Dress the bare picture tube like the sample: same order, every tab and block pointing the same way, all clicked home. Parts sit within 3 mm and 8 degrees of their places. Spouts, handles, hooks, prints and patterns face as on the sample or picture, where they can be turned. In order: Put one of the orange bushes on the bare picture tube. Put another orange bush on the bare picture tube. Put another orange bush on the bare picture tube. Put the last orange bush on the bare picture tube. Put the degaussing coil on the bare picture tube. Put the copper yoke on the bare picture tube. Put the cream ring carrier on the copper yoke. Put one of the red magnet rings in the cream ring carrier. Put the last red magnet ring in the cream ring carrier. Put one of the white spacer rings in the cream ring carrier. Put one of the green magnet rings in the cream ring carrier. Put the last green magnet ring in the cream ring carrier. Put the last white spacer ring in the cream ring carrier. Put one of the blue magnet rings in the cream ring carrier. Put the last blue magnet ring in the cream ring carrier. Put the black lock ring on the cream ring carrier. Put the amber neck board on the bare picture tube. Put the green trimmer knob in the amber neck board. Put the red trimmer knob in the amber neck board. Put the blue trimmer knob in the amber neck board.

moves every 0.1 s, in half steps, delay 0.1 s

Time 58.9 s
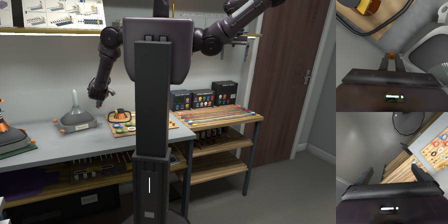C521 R589541562500600500405500532110e598466486 L374642636470594513461501408018e409584540

L436500506500484502500
L448512504500486500500
L458524503500490500500
L474532501500494500500
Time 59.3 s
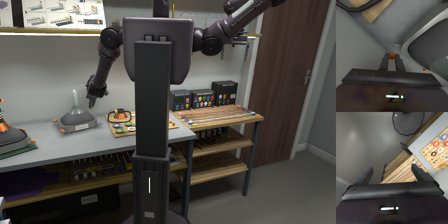C521 R588541562500600500405500532110e598466486 L362645637468594510471500404018e405581546

L490536499
L500530498
L502520498
L502508498
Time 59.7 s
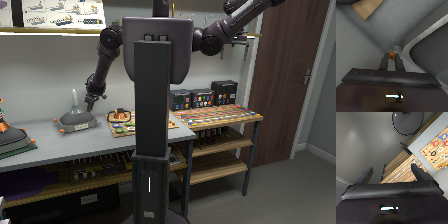C521 R588541562500600500405500532110e598466486 L360652637468594509472500404018e405580548

L502502498
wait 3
L500498498
hold
L502498498
hold
L502498498
